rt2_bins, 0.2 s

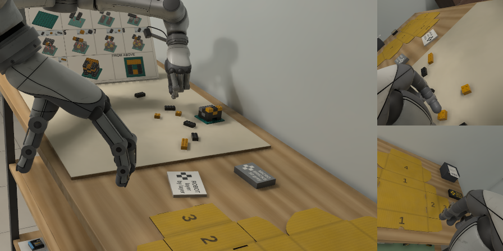R 492 -399 280, 0 0 -100, 100 0 0, 104, tips 9 -10 133, 25 112 135, 7 113 135, -11 113 131. L 591 499 57, 1 -2 -100, -22 97 -2, 13, tips 16 -30 122, 18 -72 124, 7 -47 80, -11 -43 71. Base. Camera 619 -997 598, 2 92 -39, 100 2 8

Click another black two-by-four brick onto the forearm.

0 128 128 128 128 128 128 0 128 128 128 128 128 128 128 128 128 128 128 128 126 128 119 128 127 126 222 128 128 128 128 128 128 128 128 128 128 128 128 128 128 128
